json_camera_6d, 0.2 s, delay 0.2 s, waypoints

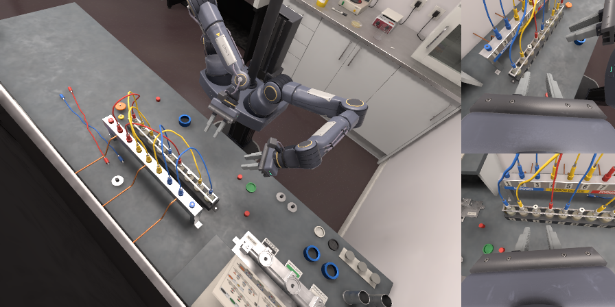R -75 -85 924, -51 83 22, -82 -55 15, 32. L 58 31 844, -80 12 59, 29 -78 55, 32. Base. Camera 956, 18 -52 -84
{"right": {"position": [-0.075, -0.085, 0.924], "rotation": [-0.243, 0.103, -0.965, -0.825, -0.545, 0.150], "gripper": 0.032}, "left": {"position": [0.058, 0.031, 0.844], "rotation": [-0.530, -0.608, -0.592, 0.286, -0.785, 0.550], "gripper": 0.032}, "base": [0.000, 0.000, 0.000]}

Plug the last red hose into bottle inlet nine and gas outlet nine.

{"right": {"position": [-0.075, -0.085, 0.924], "rotation": [-0.251, 0.113, -0.961, -0.825, -0.544, 0.151], "gripper": 0.032}, "left": {"position": [0.058, 0.032, 0.844], "rotation": [-0.525, -0.610, -0.594, 0.287, -0.784, 0.550], "gripper": 0.032}, "base": [-0.001, -0.120, 0.002]}
